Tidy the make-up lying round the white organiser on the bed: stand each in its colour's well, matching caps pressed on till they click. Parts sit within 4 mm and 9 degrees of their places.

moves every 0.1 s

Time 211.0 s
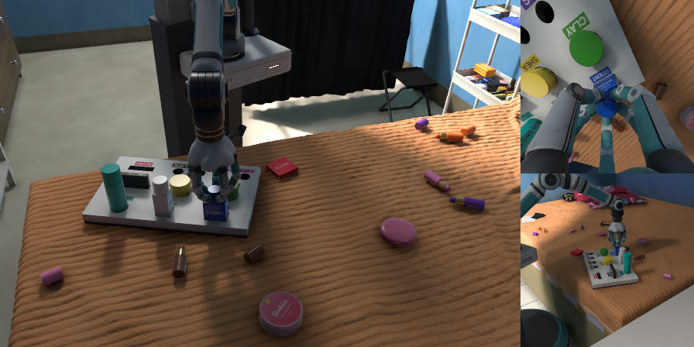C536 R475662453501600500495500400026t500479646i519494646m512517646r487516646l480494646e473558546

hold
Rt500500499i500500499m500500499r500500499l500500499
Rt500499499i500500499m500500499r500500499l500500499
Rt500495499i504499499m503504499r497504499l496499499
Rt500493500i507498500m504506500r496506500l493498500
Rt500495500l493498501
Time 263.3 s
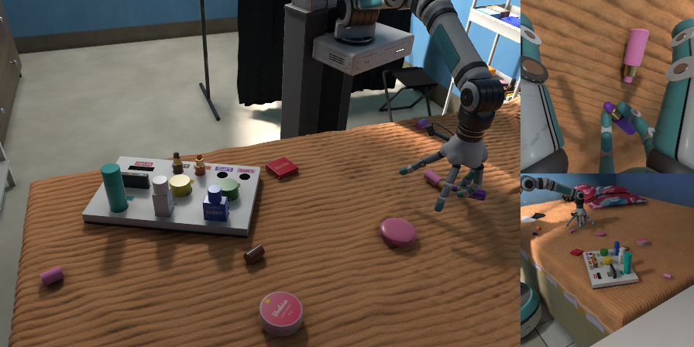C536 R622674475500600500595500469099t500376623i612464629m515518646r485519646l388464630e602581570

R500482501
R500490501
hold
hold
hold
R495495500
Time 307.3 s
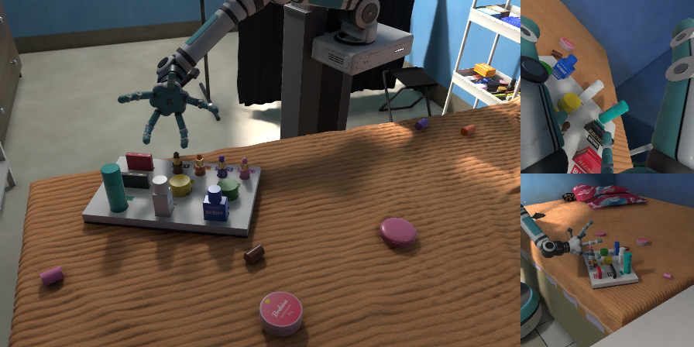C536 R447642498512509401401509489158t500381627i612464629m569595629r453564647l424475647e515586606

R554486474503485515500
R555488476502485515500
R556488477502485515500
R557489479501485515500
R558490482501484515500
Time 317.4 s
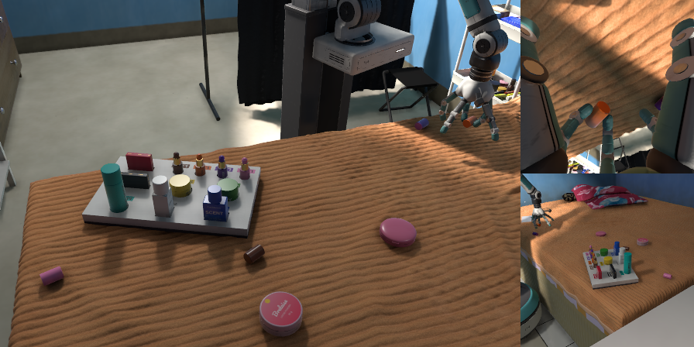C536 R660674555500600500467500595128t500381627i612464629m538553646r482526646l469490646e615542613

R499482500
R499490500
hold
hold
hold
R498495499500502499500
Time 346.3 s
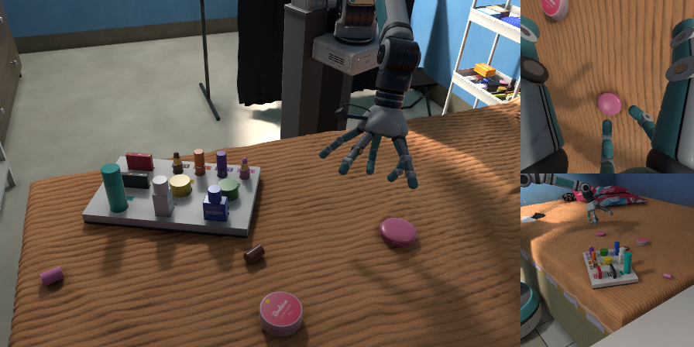C536 R566650453486593466571533563124t500381627i612464629m527536646r473537646l389464629e581570574

R560513508510498492500
R559515508510497493500
R558519509511497494500
R554524510510497494500
R542529508508498495500
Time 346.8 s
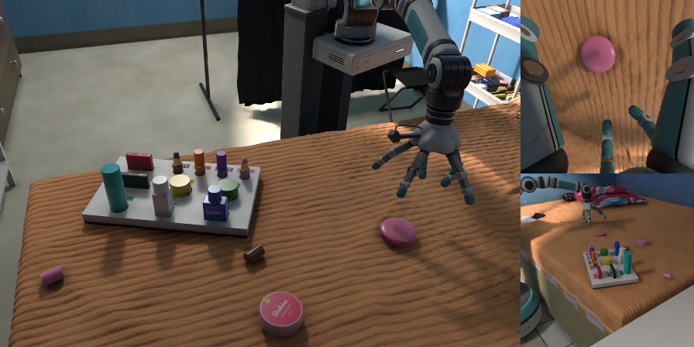C536 R599660458499599485570511570124t500381627i612464629m527536646r473537646l389464629e592582568

R529531504505498497500
R516526502503499498500
R506516500
R501506500
R500501501
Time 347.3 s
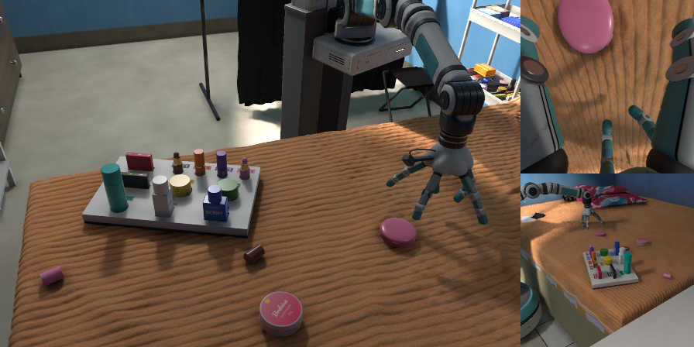C536 R608672459503600491570505572124t500381627i612464629m527536646r473537646l389464629e595592565

hold
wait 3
R499498501
hold
R499498501
hold
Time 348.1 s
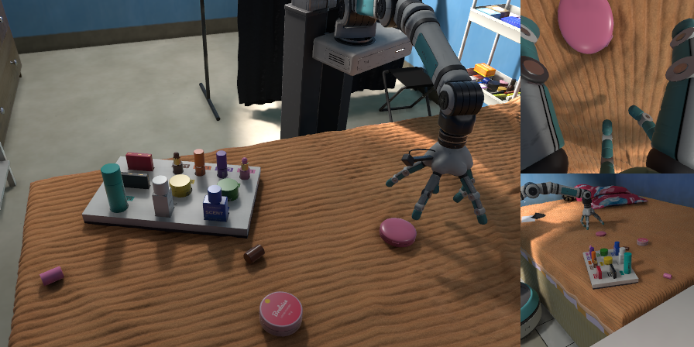C536 R607672459503599490570505572124t500381627i612464629m527536646r473537646l389464629e595591565

hold
hold
B499498500
B498494500
B496487500
R499499501 B493479500
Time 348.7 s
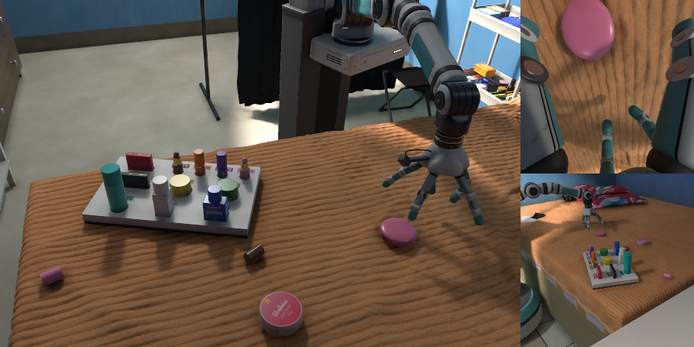C536 R604672457502599490570505572124t500381627i612464629m527536646r473537646l389464629e593591564

B490472500
B488466500
B486460500
B484455501
B483451501
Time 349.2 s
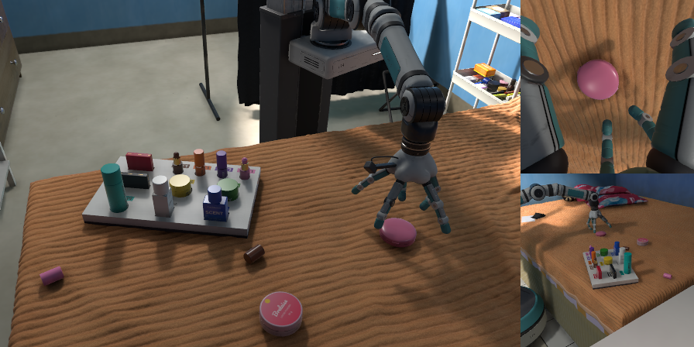C536 R582672451503599490569505572124t500381627i612464629m527536646r473537646l389464629e573591557

B482447500
B481443500
B479441500
B479440500
B479439500
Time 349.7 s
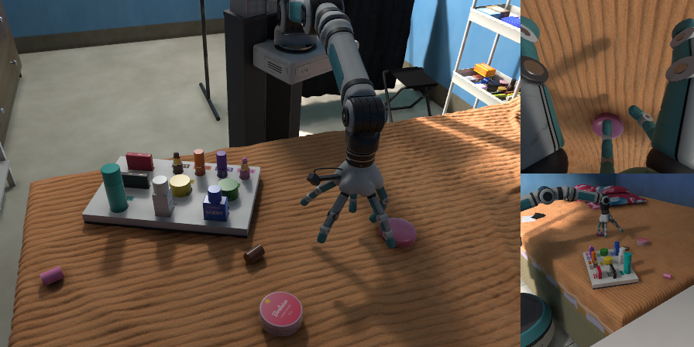C536 R550672440503599490569505572124t500381627i612464629m527536646r473537646l389464629e541591547

B479439501
B479440501
B479442500
B480444500
B482447500
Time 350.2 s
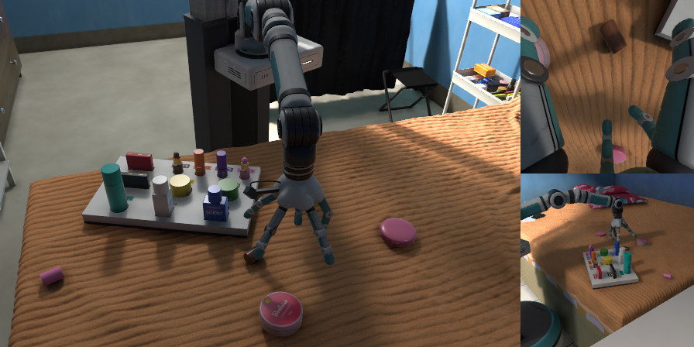C536 R518672429503599490569505572124t500381627i612464629m527536646r473537646l389464629e509591536

B484452500
B485457500
B486462500
B489468500
B491474500
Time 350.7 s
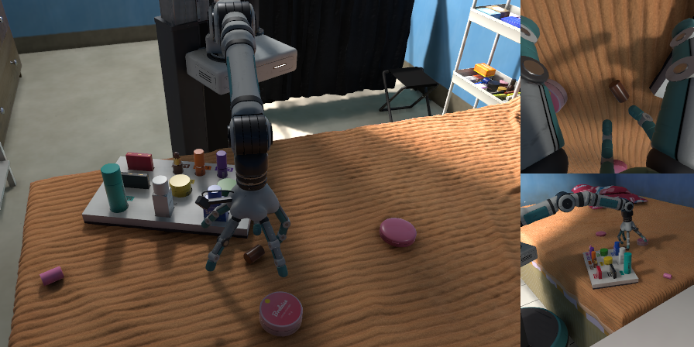C536 R497672421503599490569505572124t500381627i612464629m527536646r473537646l389464629e486591528

B494481501
B496488501
hold
hold
hold
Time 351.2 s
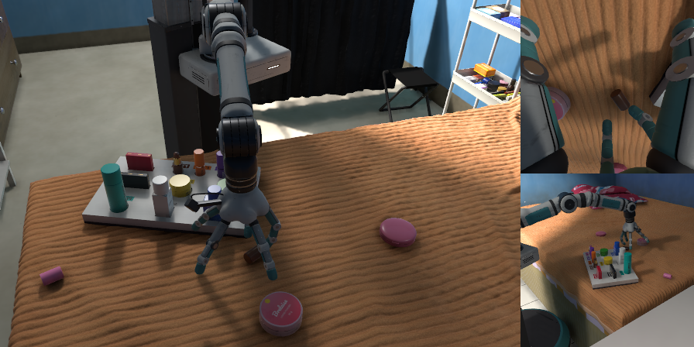C536 R493672420503599490569505572124t500381627i612464629m527536646r473537646l389464629e480591526

hold
hold
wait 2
Rl501500500
Rl512504509
Rl514504510
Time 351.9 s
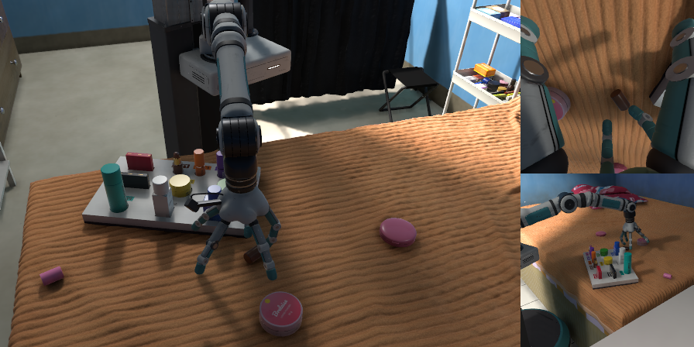C536 R493672420503599490569505572124t500381627i612464629m527536646r473537646l391465631e480591526

Rl512504509
Rl508503506
hold
hold
hold
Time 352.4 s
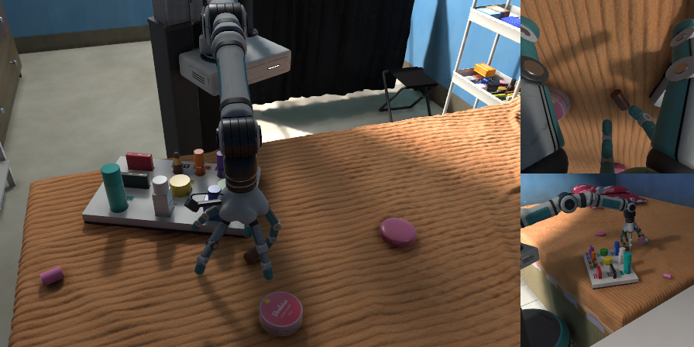C536 R493672420503599490569505572124t500381627i612464629m527536646r473537646l404469641e480591526

hold
R500503502501501500500
R499507503502502500500
R498513504503503501500
R498517504503504501500
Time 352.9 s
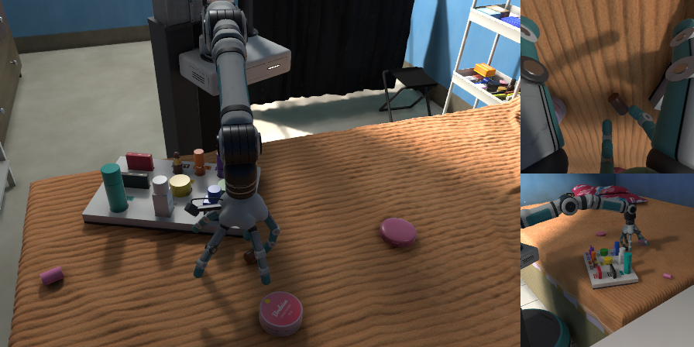C536 R492676421502600494572503570124t500381627i612464629m527536646r473537646l405469641e480595525

R499517503502503500500
R500514502
R500509501
R500507501
hold
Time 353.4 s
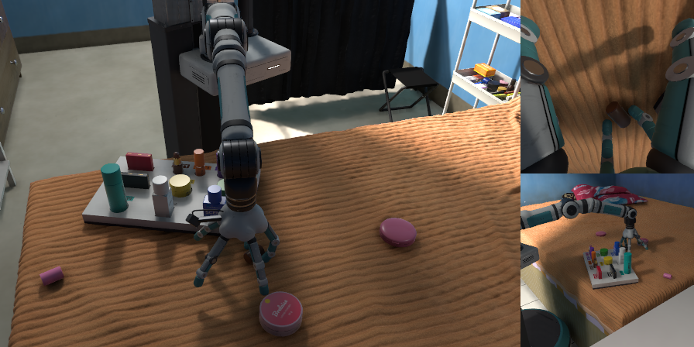C536 R492683421502600495573502568124t500381627i612464629m527536646r473537646l405469641e480599524

hold
hold
Rm494492500r507491500
hold
Rm493491500r507491500
hold
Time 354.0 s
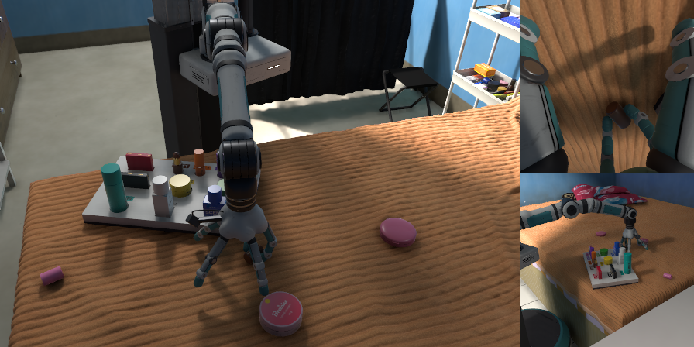C536 R492683421502600495573502568111t500381627i612464629m521529646r479529647l405469641e480600524

hold
Rm498498500
Rm497498500r502498500
Rm497498500
Rm496498500r503498499
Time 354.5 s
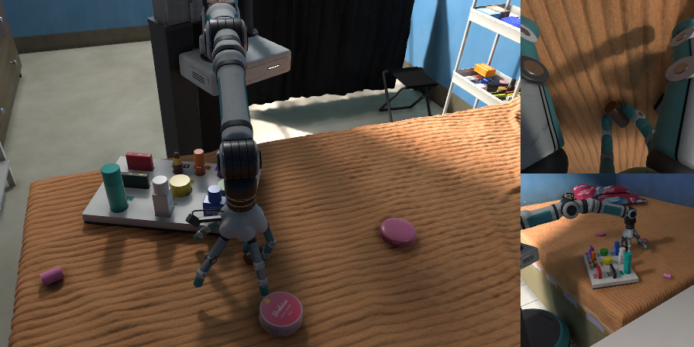C536 R492683421502600495573502568107t500381627i612464629m519526647r480526647l405469641e480600524

Rr504498499
Rm496499499r505499498
hold
hold
R500495501
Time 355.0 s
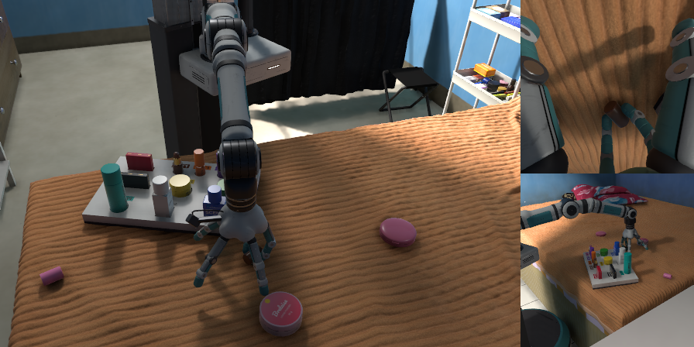C536 R492683421502600495573502568106t500381627i612464629m519525647r481525646l405469641e480600524

R500490501
R500483502
R500477503
R499469507
R498464512
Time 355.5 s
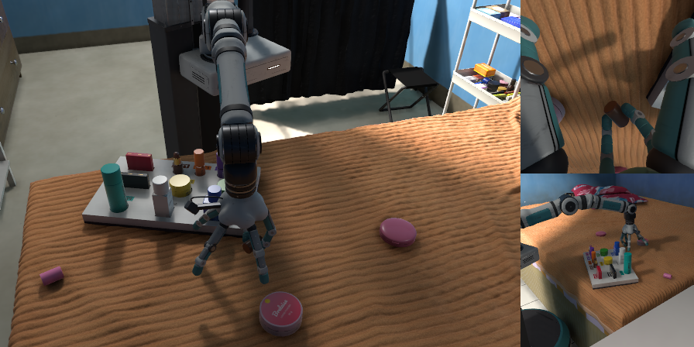C536 R492673423502600495573502568106t500381627i612464629m519525647r481525646l405469641e480592526

R498462517
R498465518
R499473513
R499483507
R500492503
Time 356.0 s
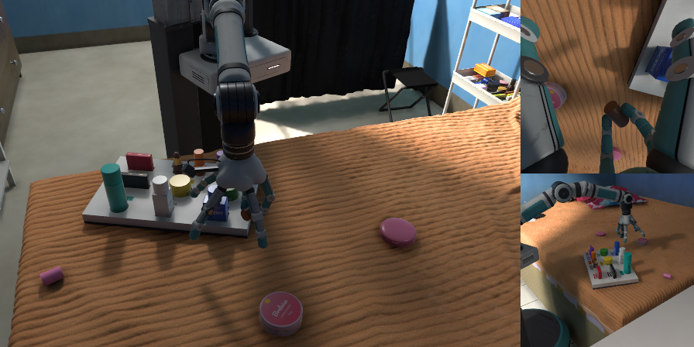C536 R491658429502600495573502568106t500381627i612464629m519525647r481525646l405469641e479576532

R500496501
hold
hold
hold
B499501500
B496502500
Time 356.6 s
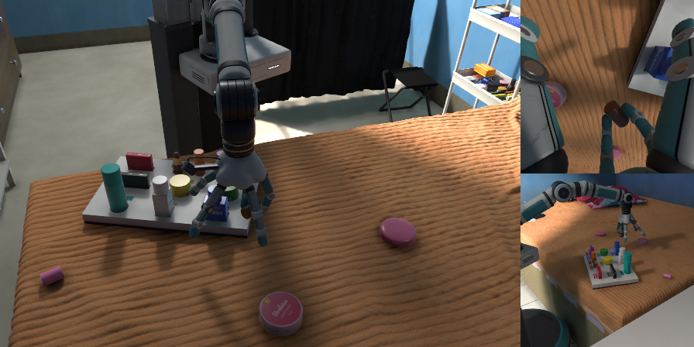C536 R491657429502600495573502568106t500381627i612464629m519525647r481525646l405469641e479576532

B494504500
B493505500
B493505500
B494504500
B495502500
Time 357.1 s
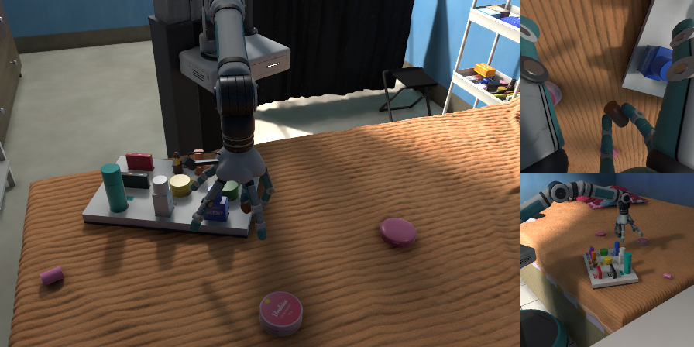C536 R491657434502600495573502568106t500381627i612464629m519525647r481525646l405469641e479576537

hold
hold
hold
B500501500
B499501500
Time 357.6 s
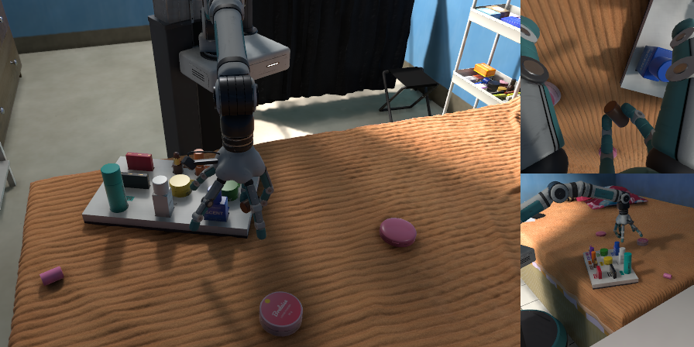C536 R491657434502600495573502568106t500381627i612464629m519525647r481525646l405469641e479576537

B498501500
B498501500
B498501500
B498502500
B497502500
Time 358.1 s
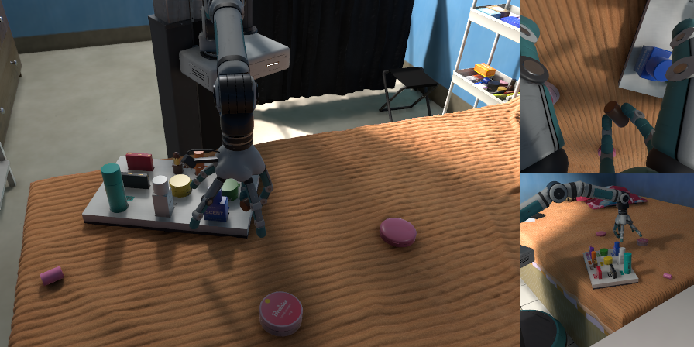C536 R491657435502600495573502568106t500381627i612464629m519525647r481525646l405469641e479576539

B497502500
B497501500
B497502500
B497502500
B497502500
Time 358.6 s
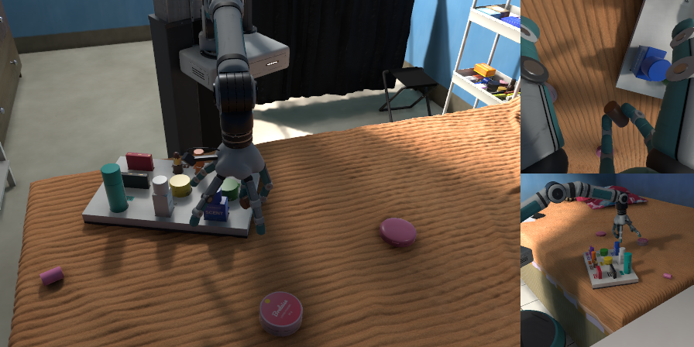C536 R491657437502600495573502568106t500381627i612464629m519525647r481525646l405469641e479576540

B496502500
B496503500
B496503500
B496503500
B495502500
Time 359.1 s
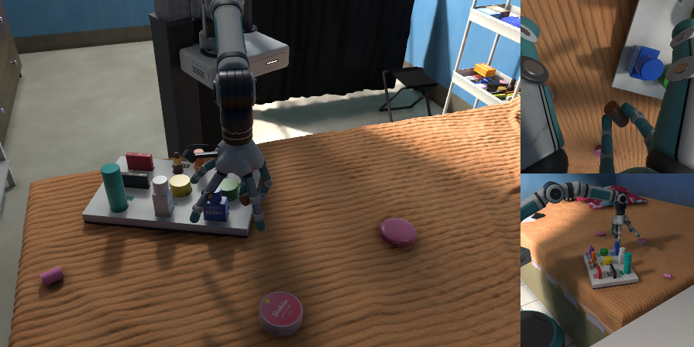C536 R490657440502600495573502568106t500381627i612464629m519525647r481525646l405469641e478576543

B495502500
B495503500
B496503500
B496503500
B496503500
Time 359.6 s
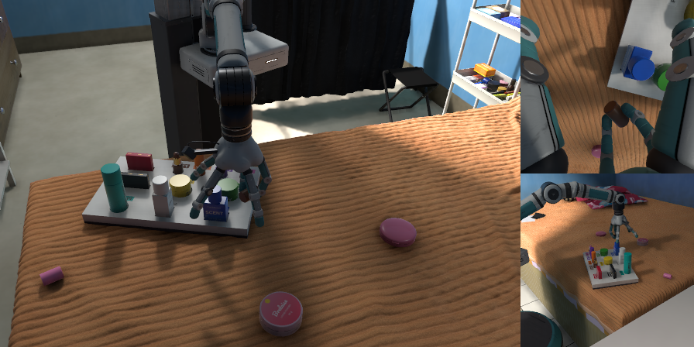C536 R490657443502600495573502568106t500381627i612464629m519525647r481525646l405469641e478576546

B495503500
B495503500
B495503500
B496502500
B496502500
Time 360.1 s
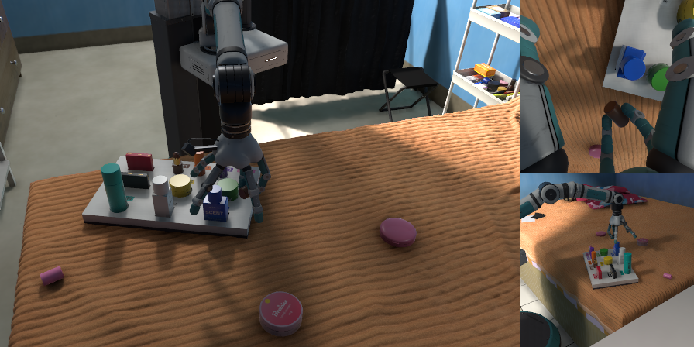C536 R490657446502600495573502568106t500381627i612464629m519525647r481525646l405469641e478576549

B496503500
B496503500
B496502500
B496502500
B496502500
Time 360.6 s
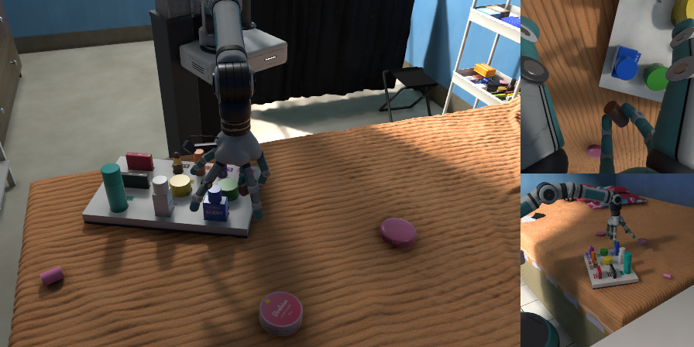C536 R489657448502600495573502568106t500381627i612464629m519525647r481525646l405469641e477576551

B497502500
B497502500
B497502500
B497502500
hold
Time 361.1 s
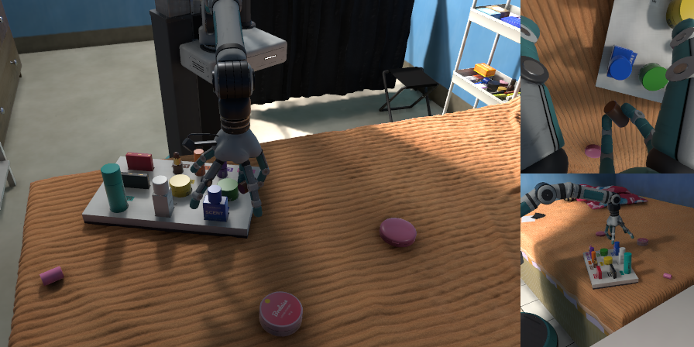C536 R489657451502600495573502568106t500381627i612464629m519525647r481525646l405469641e477576553

B498501500
hold
B498501500
hold
hold
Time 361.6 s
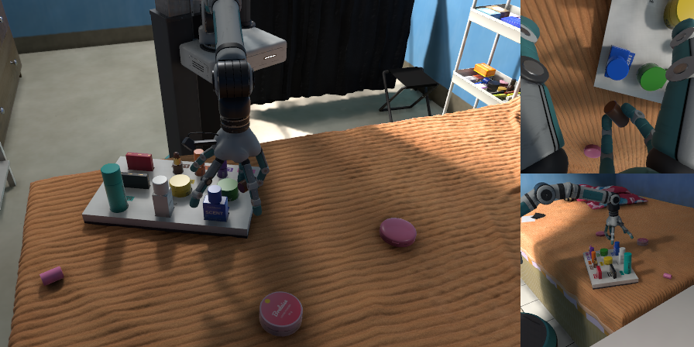C536 R489657452502600495573502568106t500381627i612464629m519525647r481525646l405469641e477576554

B500501500
hold
B494503500
B483509500
B471518500
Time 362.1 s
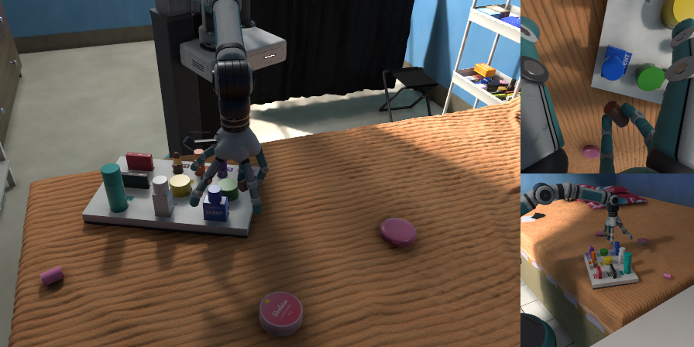C536 R488658454502600495573502568106t500381627i612464629m519525647r481525646l405469641e476576558

B461525500
B454528500
B451529501
B453528501
B459525500
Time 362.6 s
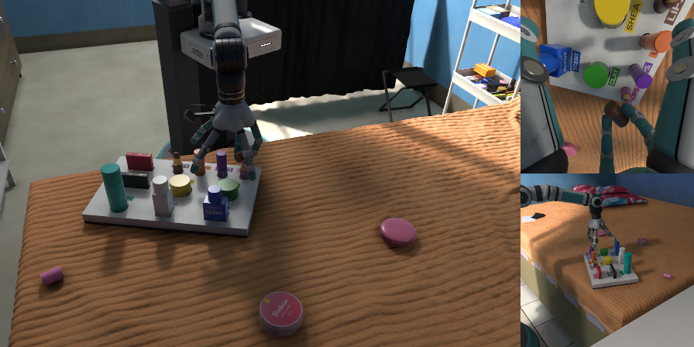C536 R485657484502600495573502568106t500381627i612464629m519525647r481525646l405469641e473576586

B469520500
B481512500
B493504500
hold
hold
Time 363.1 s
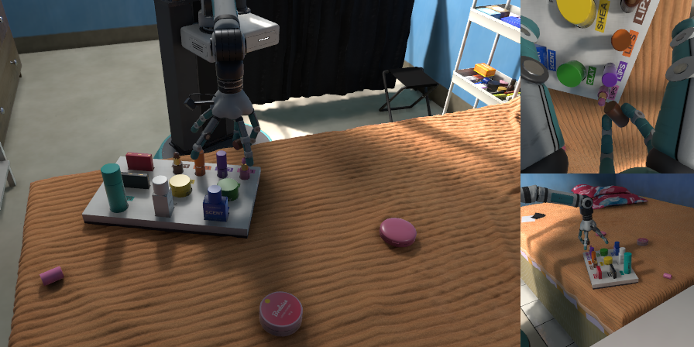C536 R484657494502600495573502568106t500381627i612464629m519525647r481525646l405469641e472576597

hold
hold
hold
hold
hold
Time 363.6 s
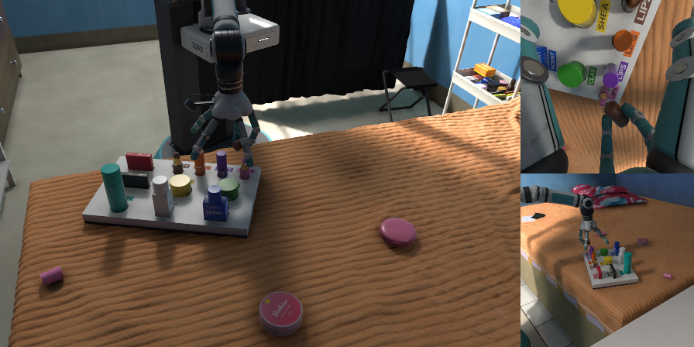C536 R484657494502600495573502568106t500381627i612464629m519525647r481525646l405469641e472576597

R499493502
R496487501498500501500
R485481496494499502500
R474480490490498504500
R462483483485497506500
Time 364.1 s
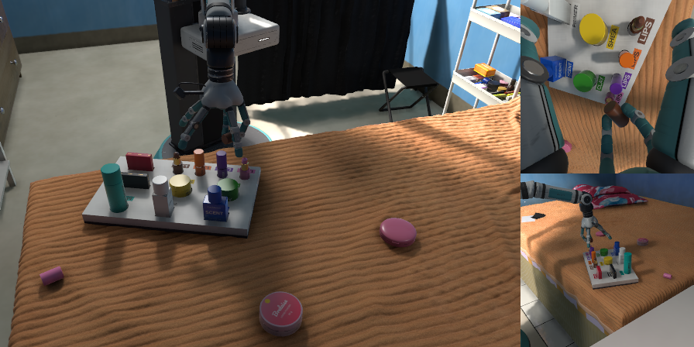C536 R476649491497599484571513569106t500381627i612464629m519525647r481525646l405469641e470570600

R455489478481496508500
R452493476480495510500
R454494477479493511500
R456495479479491511500
R458494481479490511500
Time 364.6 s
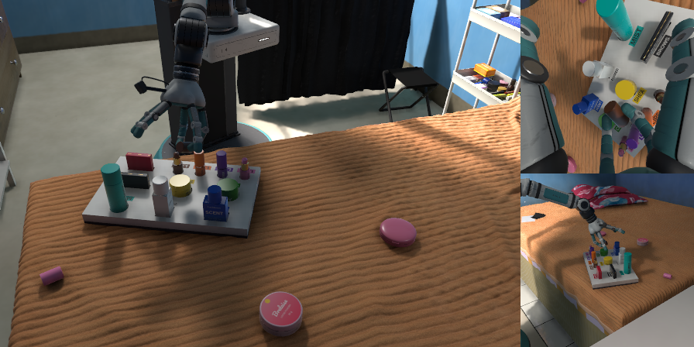C536 R450646477485584448556551565106t500381627i612464629m519525647r481525646l405469641e463562606

R462495485479489511500
R468495489480487511500
R474494494480486510500
R480494498481485510500
R487495503481484509500
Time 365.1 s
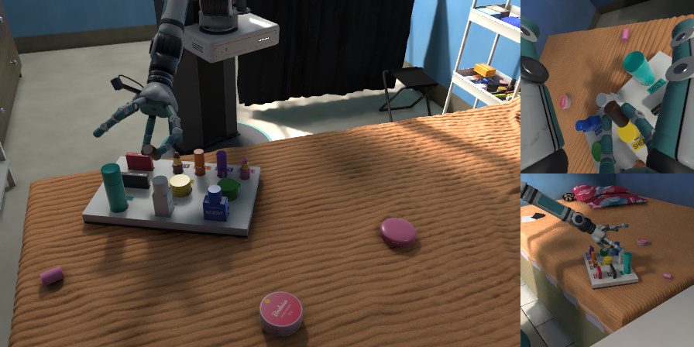C536 R436642472489556418527581552106t500381627i612464629m519525647r481525646l405469641e455557611

R493496508482483508500
R498497514482483507500
R504498519482482505500
R509500525483482504500
R512501530483482503500
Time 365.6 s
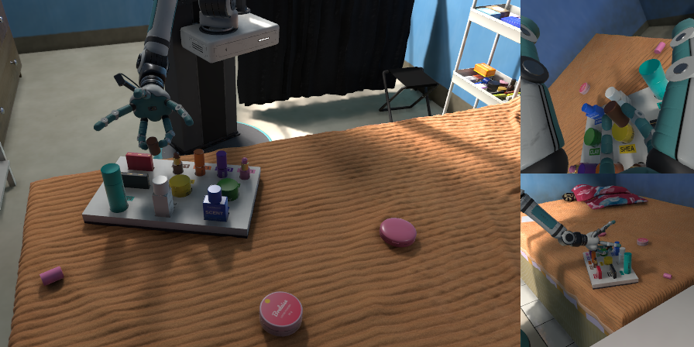C536 R438642481514527405503596527106t500381627i612464629m519525647r481525646l405469641e448556613

R515503535483483501500
R516507538484484500500
R514513535486486499500
R510518529489490498500
R506517518493494498500
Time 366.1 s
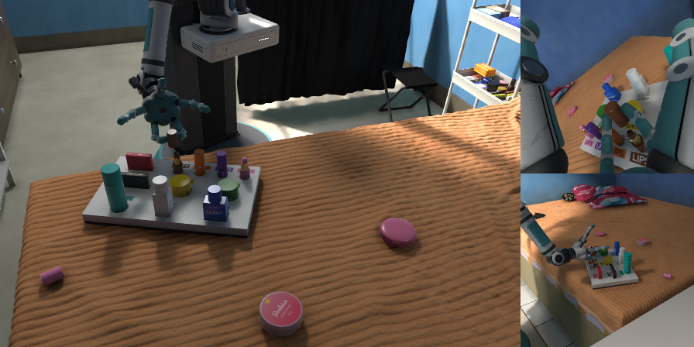C536 R446648499537503407500600503106t500381627i612464629m519525647r481525646l405469641e441560611

R502513508
R501507502
hold
hold
hold
R500503501500500499500
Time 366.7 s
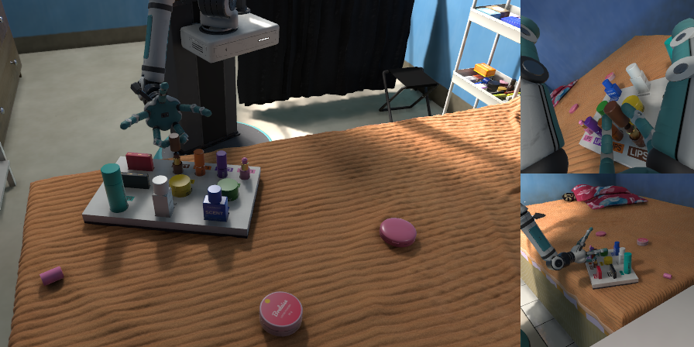C536 R446651500538501408501600502106t500381627i612464629m519525647r481525646l405469641e440564609

R500508502500500498500
R500512502
R500513501
R500513501
R500512501
